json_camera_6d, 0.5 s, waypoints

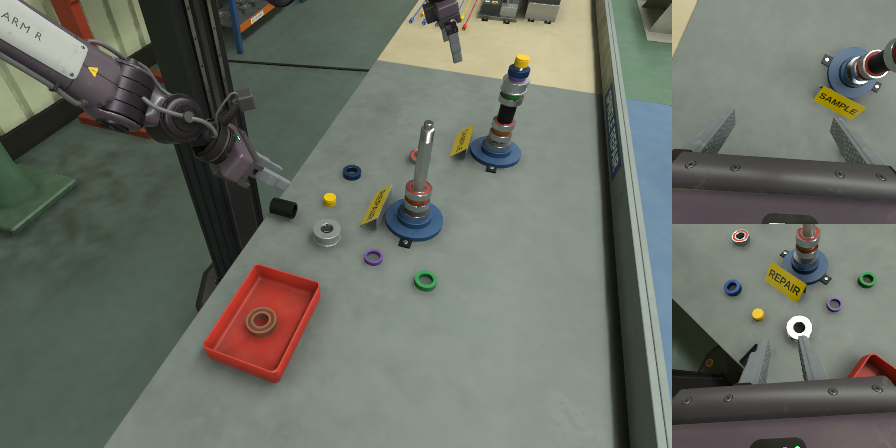R -103 -84 782, 63 32 71, 41 64 -65, 32. L 279 -429 1063, 36 65 67, 2 71 -70, 110. Base. Camera 1477, -1 -70 -71
{"right": {"position": [-0.103, -0.084, 0.782], "rotation": [0.662, -0.696, -0.276, 0.407, 0.644, -0.648], "gripper": 0.032}, "left": {"position": [0.279, -0.429, 1.063], "rotation": [0.934, -0.264, -0.241, 0.019, 0.710, -0.704], "gripper": 0.110}, "base": [0.000, 0.000, 0.000]}

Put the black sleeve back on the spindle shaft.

{"right": {"position": [-0.170, -0.053, 0.757], "rotation": [0.729, -0.656, -0.197, 0.407, 0.646, -0.646], "gripper": 0.062}, "left": {"position": [0.279, -0.429, 1.062], "rotation": [0.934, -0.265, -0.241, 0.019, 0.709, -0.705], "gripper": 0.110}, "base": [0.000, 0.000, 0.000]}
